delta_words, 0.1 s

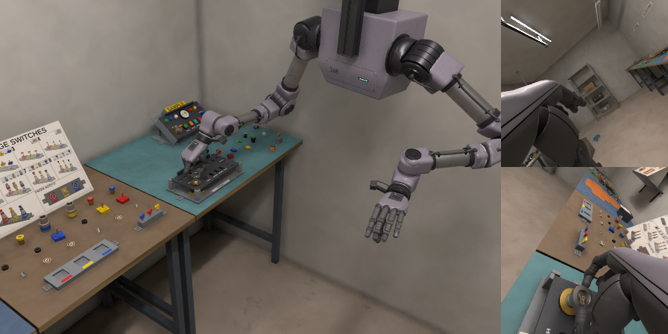R -206 900 1518, 0 100 0, -76 0 -65, 16, tips 15 25 109, 23 67 110, 5 45 62, -12 43 56, -28 40 50. L 341 754 961, -33 77 -55, 39 64 66, 96, tips 15 12 123, 26 -105 124, 5 -106 125, -16 -106 122, -40 -102 103. Base. Camera 981, 1 49 87, 100 -1 0

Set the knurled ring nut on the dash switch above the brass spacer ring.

R down 6 near 8 ccw 5 close 15t504523489i498477486m500500500r500500500l500500500 L right 0 B500500500
